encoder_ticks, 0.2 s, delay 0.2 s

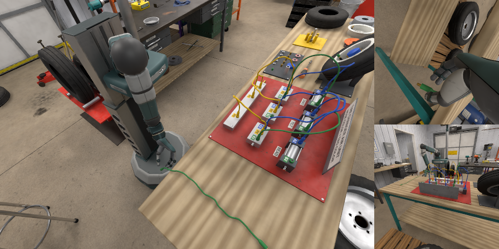R joints 33 64 136 -62 -91, 365 -236 810, 14 -80 -58, 76 46 -46, 27, tips 15 26 124, 24 68 125, 6 68 126. Torso joints 739. Base. Camera 714 -446 1570, -39 49 -78, 84 53 -8
2420,2771,3595,1343,1008,27,15,26,124,24,68,125,6,68,126,739,0,0,2048

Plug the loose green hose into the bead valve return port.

2435,2779,3566,1355,1014,27,15,26,124,24,69,125,7,68,126,739,0,0,2048
